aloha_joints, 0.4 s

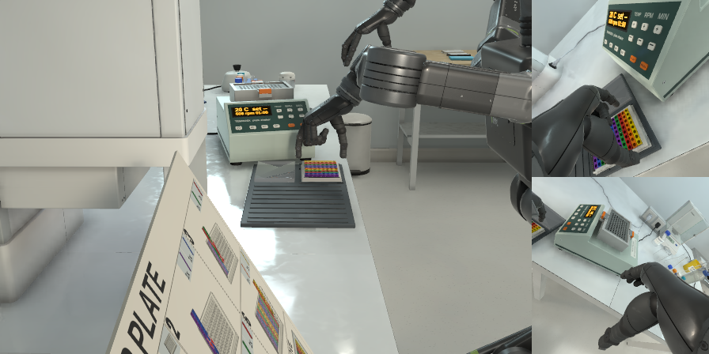R joints 41 131 -8 130 117 -56 31, 344 -344 1059, 0 0 -100, 100 0 0, 96, tips 15 -12 123, 21 106 124, 4 106 125, -13 107 122, -28 104 102. L joints 110 11 -95 105 62 -88 96, 478 -56 895, 0 0 -100, -100 1 0, 58, tips 15 3 124, 15 -97 125, 6 -44 74, -10 -40 66, -21 -39 59. Torso joints 186. Base. Camera 538 1297 1280, 5 -95 -31, -100 -4 -1
[1.912, 0.184, -1.651, 1.840, 1.090, -1.538, 1.678, 0.60, 0.015, 0.003, 0.124, 0.015, -0.097, 0.125, 0.006, -0.044, 0.074, -0.010, -0.040, 0.066, -0.021, -0.039, 0.059, 0.720, 2.286, -0.132, 2.277, 2.048, -0.973, 0.539, 1.00, 0.015, -0.012, 0.123, 0.021, 0.106, 0.124, 0.004, 0.106, 0.125, -0.013, 0.107, 0.122, -0.028, 0.104, 0.102, 0.186, 0.000, 0.000, 0.000]

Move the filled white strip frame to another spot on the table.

[1.919, 0.304, -1.675, 1.940, 1.080, -1.510, 1.667, 0.62, 0.015, 0.003, 0.124, 0.015, -0.097, 0.126, 0.006, -0.044, 0.074, -0.010, -0.041, 0.066, -0.021, -0.039, 0.059, 0.721, 2.286, -0.134, 2.276, 2.047, -0.973, 0.537, 1.00, 0.015, -0.012, 0.123, 0.021, 0.106, 0.124, 0.004, 0.106, 0.125, -0.013, 0.107, 0.122, -0.028, 0.104, 0.102, 0.186, 0.000, 0.000, 0.000]
